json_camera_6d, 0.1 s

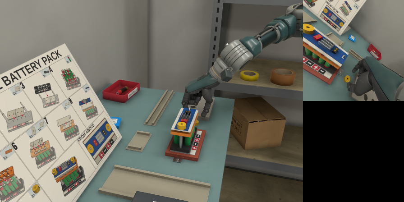R 144 36 1003, 0 90 44, -96 -13 26, 20, tips 15 23 124, 15 72 125, 6 43 74, -10 40 66, -21 39 60. Base. Camera 517, 0 -90 -44
{"arm": {"position": [0.144, 0.036, 1.003], "rotation": [-0.287, 0.423, -0.860, -0.958, -0.128, 0.257], "gripper": 0.020, "thumb": [0.015, 0.023, 0.124], "index": [0.015, 0.072, 0.125], "middle": [0.006, 0.043, 0.074], "ring": [-0.010, 0.040, 0.066], "little": [-0.021, 0.039, 0.060]}, "base": [0.000, 0.000, 0.000]}

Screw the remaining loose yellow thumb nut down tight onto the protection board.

{"arm": {"position": [0.144, 0.040, 1.005], "rotation": [-0.289, 0.423, -0.859, -0.957, -0.127, 0.259], "gripper": 0.020, "thumb": [0.016, 0.023, 0.124], "index": [0.015, 0.072, 0.125], "middle": [0.006, 0.043, 0.074], "ring": [-0.010, 0.040, 0.066], "little": [-0.021, 0.039, 0.060]}, "base": [0.000, 0.000, 0.000]}
